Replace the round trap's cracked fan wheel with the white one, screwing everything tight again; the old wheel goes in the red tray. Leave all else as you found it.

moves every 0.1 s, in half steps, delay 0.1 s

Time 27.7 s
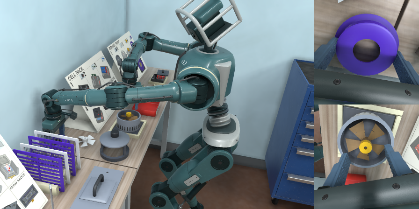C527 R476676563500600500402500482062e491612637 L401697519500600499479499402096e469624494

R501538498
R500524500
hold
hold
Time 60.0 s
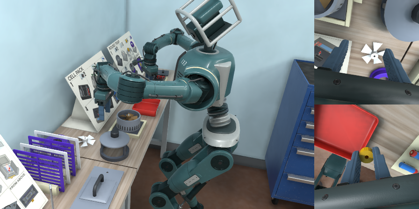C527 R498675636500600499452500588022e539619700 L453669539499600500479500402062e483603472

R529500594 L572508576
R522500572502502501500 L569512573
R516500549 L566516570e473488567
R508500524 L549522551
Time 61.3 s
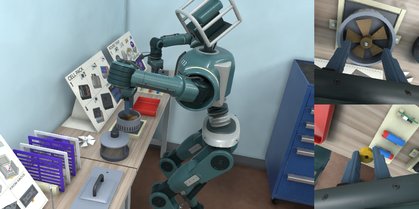C527 R505675658500600500453500589022e564621705 L475677564500600500479500402051e473601492

L498538499
L500522500
hold
hold
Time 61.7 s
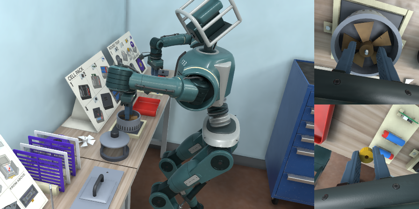C527 R505675658500600500453500589022e564621705 L475684564500600500479500402037e471605493

L500500500500500500462
hold
hold
hold
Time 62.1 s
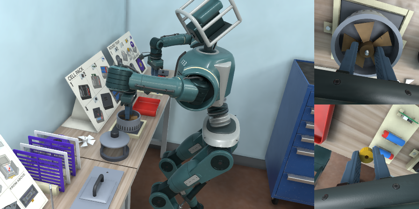C527 R505675658500600500453500589022e564621705 L475684564500600500479500402026e471605493

hold
hold
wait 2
L500480500
L500460500
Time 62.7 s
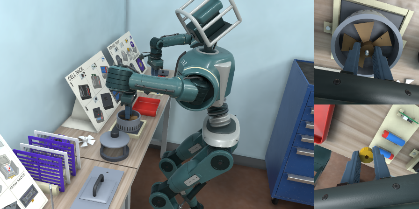C527 R505675658500600500453500589022e564621705 L475684564500600500479500402023e471605493

L501442498e513464494
L501434503e513462494
L509446522
L518468548
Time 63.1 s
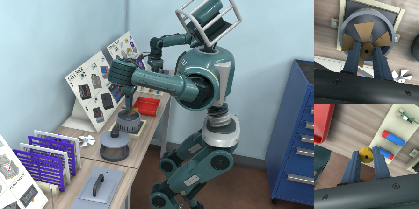C527 R505675658500600500453500589022e564621705 L475672564500600500479500402023e473599491

L529484575498500499500
L537492595
L542496604e492490612
L542500604e499492609
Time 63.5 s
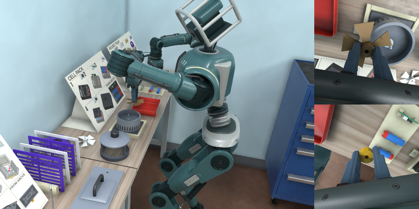C527 R505675658500600500453500589022e564621705 L482668581500600499479499402023e471596507

L540504603e506500607
L539512600e511510607
L536522591e513516595
L530530578e515522580
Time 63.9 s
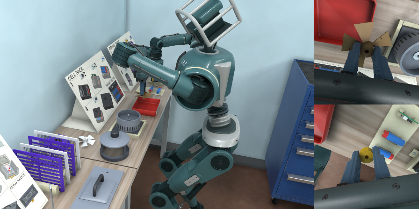C527 R505675658500600500453500589022e564621705 L491670603500600499479499402023e472596531

L522542560e514526565
L515550544
L510550525
L506544513
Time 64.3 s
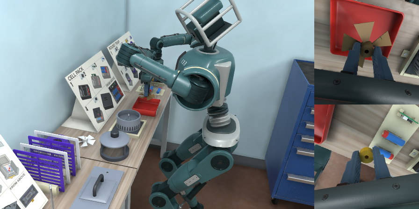C527 R505675658500600500453500589022e564621705 L495679615500600499479499402023e475601546

L500526504
L500510500
hold
hold
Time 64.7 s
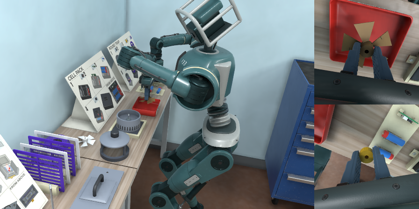C527 R505675658500600500453500589022e564621705 L496684616500600500479500402023e475605549

L500516500
L500536500
L500550500
L500556500
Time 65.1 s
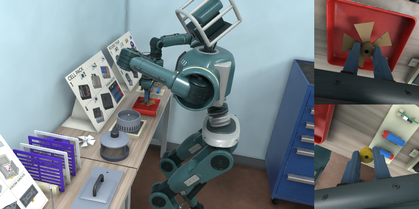C527 R505675658500600500453500589022e564621705 L496689616500600500479500402023e475607549

L500544500
L500528500
L500514500
L500506500500500500521
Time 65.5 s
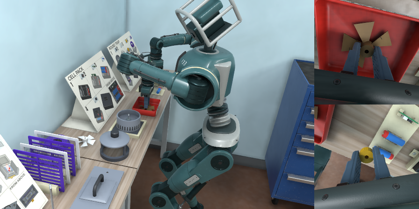C527 R505675658500600500453500589022e564621705 L496697616500600500479500402023e475612551

hold
hold
hold
hold
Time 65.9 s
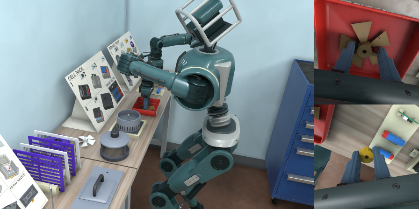C527 R505675658500600500453500589022e564621705 L496698616500600500479500402043e475613551

hold
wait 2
L500478500500502500500e501480496
L500456500500504500500
L496440494500506500500
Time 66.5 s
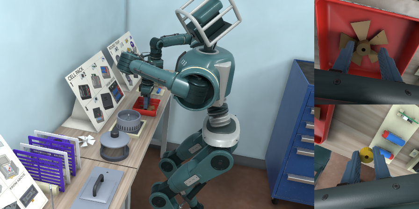C527 R505675658500600500453500589022e564621705 L496695616500600500478500402044e475611551

L490436488500508500500
L479442475500510500500
L468452460500510500518
L457462445500508500500
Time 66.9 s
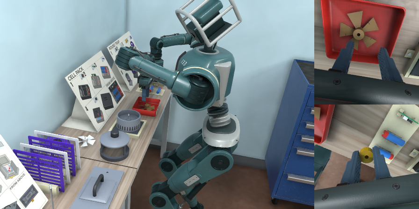C527 R505675658500600500453500589022e564621705 L493682612500600500472500404044e474604545

L446470433498508499500e484476423
L439480424498508499500
L434486415500508500500
L432492414500508500500
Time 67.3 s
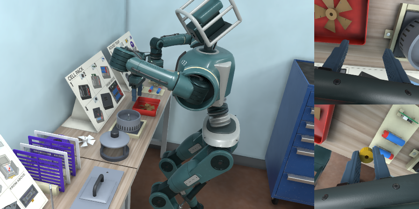C527 R505675658500600500453500589022e564621705 L481676597500600500466500406062e470600529

L430494414500508500500
L431498412498508499500e504502412
L431500412498508499500e508502416
L431500412500510500500e513504420
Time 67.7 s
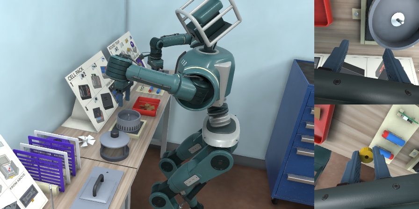C527 R505675658500600500453500589022e564621705 L466675578500600500461500408062e469601508

L431500412500510500500
L432500414499508502500
L430504414497508501500
L431508412498508499500
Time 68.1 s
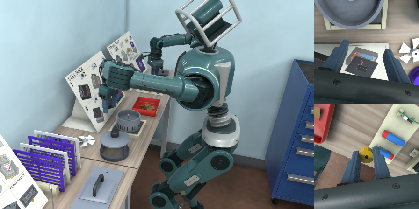C527 R505675658500600500453500589022e564621705 L451675559500600500454500411062e472603491

L431510412500508500500e518514451
L435514418500508500500e517510460
L437520423499508502500
L448530435499508502500
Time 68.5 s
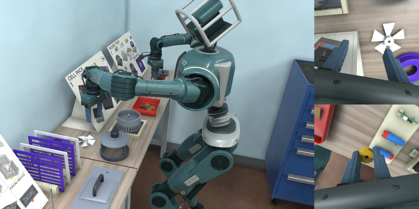C527 R505675658500600500453500589022e564621705 L436677541500600500449500414062e476606480

L458538448500508500500
L474540467500508500500
L486538482499506502500
L494522493
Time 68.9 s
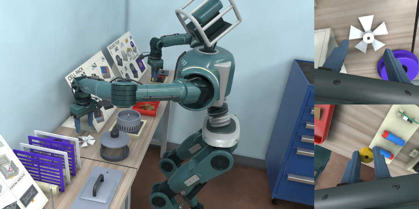C527 R505675658500600500453500589022e564621705 L429685531500600500444500417062e477611477

hold
L502500501500500500500
hold
hold
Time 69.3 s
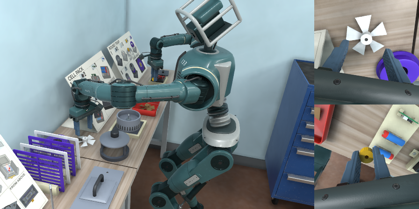C527 R505675658500600500453500589022e564621705 L428687530500600500443500418062e477613477

L499500502
L502512501500500500476
L504534500
L505548498
L503546499e496514505
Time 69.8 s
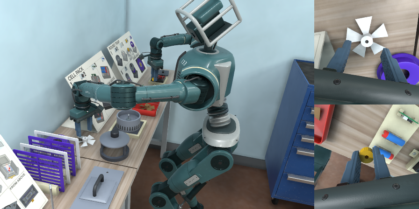C527 R505675658500600500453500589022e564621705 L429691530500600500443500418049e477614477

L502534501e495508507
L500516500
hold
hold
